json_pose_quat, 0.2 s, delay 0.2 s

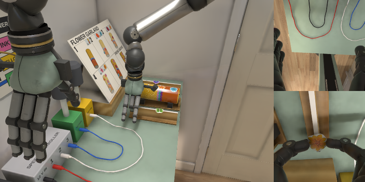R 493 -270 48, 0 0 -100, -1 100 0, 26, tips 0 -25 129, 23 97 133, 0 18 130, -23 97 134. L 537 159 307, 0 0 -100, 0 -100 0, 126, tips 0 76 145, 23 -74 147, 0 -74 147, -23 -74 147. Base. Camera 310 404 556, 21 -83 -52, -97 -25 0
{"right": {"position": [0.493, -0.270, 0.048], "rotation": [0.001, -0.006, 1.000, 0.002], "gripper": 0.026, "thumb": [0.000, -0.025, 0.129], "index": [0.023, 0.097, 0.133], "middle": [0.000, 0.018, 0.130], "ring": [-0.023, 0.097, 0.134]}, "left": {"position": [0.537, 0.159, 0.307], "rotation": [0.000, -1.000, 0.000, 0.001], "gripper": 0.126, "thumb": [0.000, 0.076, 0.145], "index": [0.023, -0.074, 0.147], "middle": [0.000, -0.074, 0.147], "ring": [-0.023, -0.074, 0.147]}, "base": [0.000, 0.000, 0.000]}

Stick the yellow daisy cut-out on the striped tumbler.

{"right": {"position": [0.492, -0.274, 0.093], "rotation": [-0.001, -0.006, 1.000, -0.004], "gripper": 0.023, "thumb": [0.000, -0.023, 0.129], "middle": [0.000, 0.016, 0.130], "ring": [-0.023, 0.099, 0.132]}}
